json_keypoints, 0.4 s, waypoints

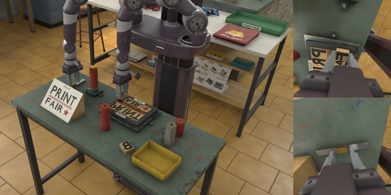R 320 -386 38, -1 1 -100, -100 -2 1, 49. L 265 -71 69, 0 -1 -100, -100 0 0, 41. Base. Camera 1273 764 937, -69 -46 -56, -59 81 5
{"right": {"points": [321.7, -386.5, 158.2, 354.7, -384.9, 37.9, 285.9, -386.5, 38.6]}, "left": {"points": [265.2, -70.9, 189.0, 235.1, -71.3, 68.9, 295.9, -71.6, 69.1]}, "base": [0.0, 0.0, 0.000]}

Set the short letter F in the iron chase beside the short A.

{"right": {"points": [322.0, -386.5, 148.4, 355.3, -385.3, 28.1, 286.5, -386.9, 28.7]}, "left": {"points": [264.5, -56.1, 186.2, 239.4, -56.7, 66.2, 290.3, -56.9, 66.3]}, "base": [0.1, -0.1, 0.000]}
